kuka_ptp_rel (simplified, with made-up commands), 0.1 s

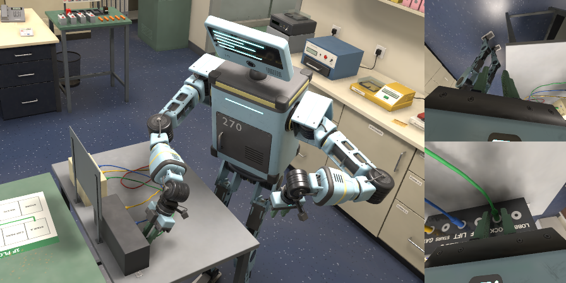R joints 88 1 -91 56 48 -77 85, 633 -43 58, 45 -22 -87, 40 92 -2, 26. L joints 65 70 -50 122 101 -97 -83, 325 302 166, -22 -25 -94, 74 -67 0, 29. Torso joints 494. Base. Camera 1479 649 1196, -73 -41 -54, -55 83 11

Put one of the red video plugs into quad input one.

R: PTP_REL {A1 0.58, A2 0.66, A3 0.38, A4 1.98, A5 0.14, A6 -1.34, A7 0.56}
L: PTP_REL {A1 0.00, A2 0.02, A3 0.00, A4 0.05, A5 0.01, A6 0.01, A7 0.04}
